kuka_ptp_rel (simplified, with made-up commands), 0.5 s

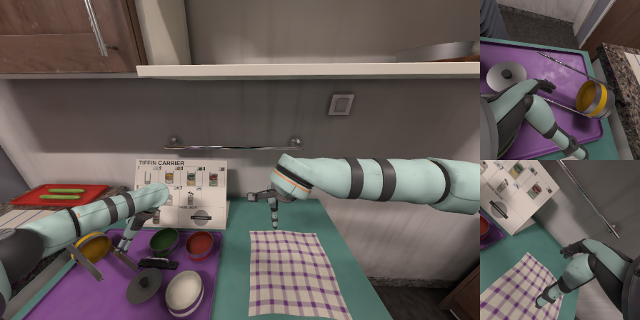R joints 107 54 -81 110 -139 94 -125, 526 -72 246, 0 0 -100, 100 0 0, 81, tips 13 -10 103, 18 89 104, 3 90 105. L joints 78 57 -75 71 118 -139 -59, 552 437 113, 31 81 -50, 78 8 62, 81, tips 13 24 96, 18 -102 96, 3 -102 97. Torso joints 222. Base. Camera 171 5 577, 90 4 -43, 4 -100 -1

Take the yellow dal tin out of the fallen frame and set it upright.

L: PTP_REL {A1 -2.38, A2 1.33, A3 -6.26, A4 6.55, A5 -11.94, A6 -4.37, A7 0.54}
